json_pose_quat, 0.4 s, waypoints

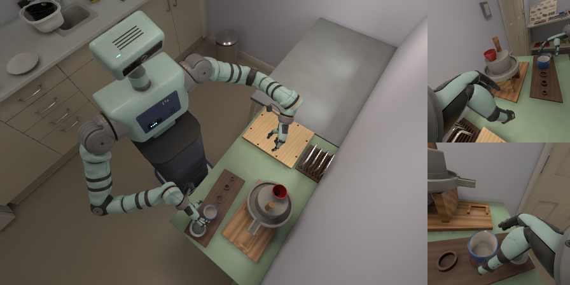R 445 -109 881, 21 49 -84, 92 -38 0, 81, tips 13 -10 103, 18 87 105, 4 90 105. L 445 304 1022, -21 -35 -91, -86 51 0, 34, tips 13 -7 104, 13 -71 105, 6 -36 62. Base. Camera 596 -139 1876, -35 27 -90, 67 74 -4
{"right": {"position": [0.445, -0.109, 0.881], "rotation": [0.155, -0.798, -0.535, -0.232], "gripper": 0.081, "thumb": [0.013, -0.010, 0.103], "index": [0.018, 0.087, 0.105], "middle": [0.004, 0.090, 0.105]}, "left": {"position": [0.445, 0.304, 1.022], "rotation": [0.180, 0.484, -0.850, 0.103], "gripper": 0.034, "thumb": [0.013, -0.007, 0.104], "index": [0.013, -0.071, 0.105], "middle": [0.006, -0.036, 0.062]}, "base": [0.000, 0.000, 0.000]}

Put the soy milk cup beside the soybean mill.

{"right": {"position": [0.447, -0.108, 0.879], "thumb": [0.013, -0.007, 0.104], "index": [0.018, 0.087, 0.106], "middle": [0.004, 0.089, 0.105]}}
